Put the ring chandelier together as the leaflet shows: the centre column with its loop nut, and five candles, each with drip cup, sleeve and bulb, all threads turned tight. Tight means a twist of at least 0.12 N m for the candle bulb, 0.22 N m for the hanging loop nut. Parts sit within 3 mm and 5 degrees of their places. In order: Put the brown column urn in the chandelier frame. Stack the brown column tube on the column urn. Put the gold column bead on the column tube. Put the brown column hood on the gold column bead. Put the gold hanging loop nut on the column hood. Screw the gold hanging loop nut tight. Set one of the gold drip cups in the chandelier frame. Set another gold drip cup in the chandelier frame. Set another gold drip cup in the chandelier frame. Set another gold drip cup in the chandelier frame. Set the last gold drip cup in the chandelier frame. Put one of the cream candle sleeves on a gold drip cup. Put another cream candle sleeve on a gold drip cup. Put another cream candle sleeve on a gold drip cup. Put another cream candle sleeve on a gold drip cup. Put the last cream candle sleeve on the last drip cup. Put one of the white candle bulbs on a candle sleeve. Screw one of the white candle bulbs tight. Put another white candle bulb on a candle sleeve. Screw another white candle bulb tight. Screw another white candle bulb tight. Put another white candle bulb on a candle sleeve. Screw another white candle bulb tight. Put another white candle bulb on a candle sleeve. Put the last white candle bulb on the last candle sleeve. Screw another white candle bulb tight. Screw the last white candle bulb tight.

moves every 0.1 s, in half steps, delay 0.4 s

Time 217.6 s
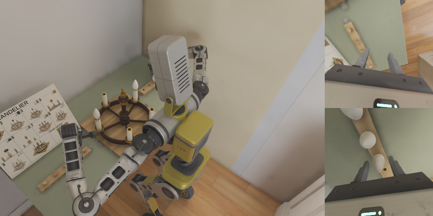C548 R504776567500600500568499426056e568700541 L422746382500600500534500406053e449708318

R500500500502500500460
R500500500502500500460
R500500500500500500463
hold
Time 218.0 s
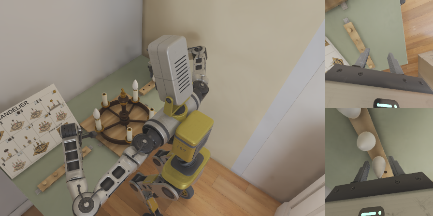C548 R504778567500600500568500427056e567701541 L422747382500600500534500406053e449708318

R498494500
R500472498
R499448492
R493442460500496500500
R487444429500492500500
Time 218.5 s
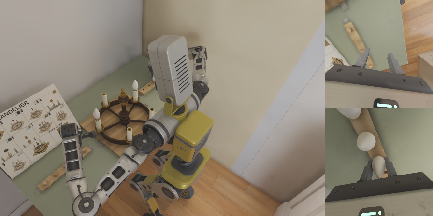C548 R504779567500600500568500426033e567701541 L422747382500600500534500406053e449708318

R486446415500490500500
R485448411498490500500
R485450409498492498500e498476496
R485452407498492498500e490472497
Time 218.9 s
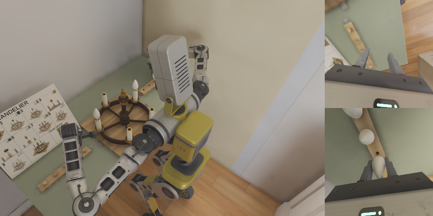C548 R503769563500600500569500427033e570698540 L422746382500600500534500406053e449708318

R485452407500490500500e486474497
R483450409500490500500e478468496
R483450409498490500500
R483450409498490500500
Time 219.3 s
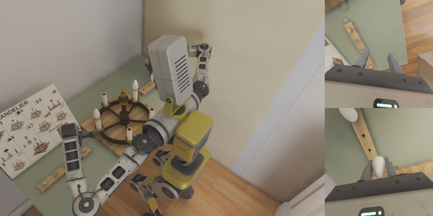C548 R500758544500600501574501432033e572694540 L422747382500600500534500406053e449708318

R483452409498490500500
R483454407498490498500
R481458405498490498500
R481460405500490500500
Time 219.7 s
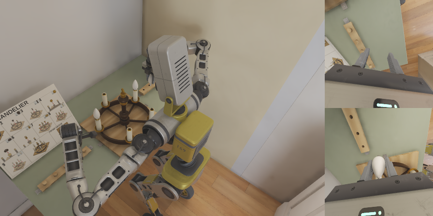C548 R497747524500600501579501438033e567687539 L422747382500600500534500406053e449708318

R479464405500488500500
R479466403498488500500e435452467
R477470401498490500500e435452461
R475476402498488500500e431460455
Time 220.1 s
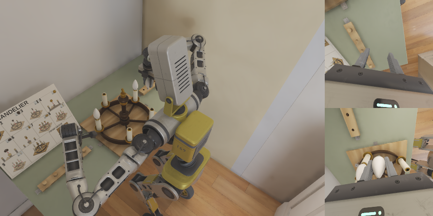C548 R493736503500600501583500444033e557679536 L422746382500600500534500406053e449708318

R473488402498488500500
R469498400498488502500
R469510402500488500500
R469520402498488500500e432466421
